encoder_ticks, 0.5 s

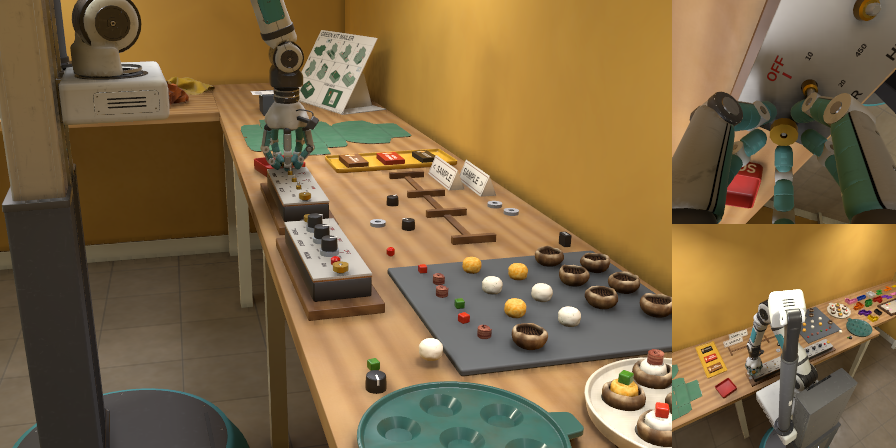R joints -12 32 129 13 19 -151, 441 98 77, 0 7 -100, -87 49 4, 33, tips 0 -24 147, 23 -8 146, 14 20 147, -15 20 147, -24 -8 147. Torso joints 772. Base. Camera 86 -1639 528, 25 91 -32, 96 -27 -1
1914,2410,3517,2193,2260,328,33,0,-24,147,23,-8,146,14,20,147,-15,20,147,-24,-8,147,772,0,0,2048

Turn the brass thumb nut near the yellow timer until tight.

1898,2418,3494,2117,2298,88,6,0,-16,147,18,-6,147,10,12,147,-8,11,147,-14,-4,147,771,0,0,2048
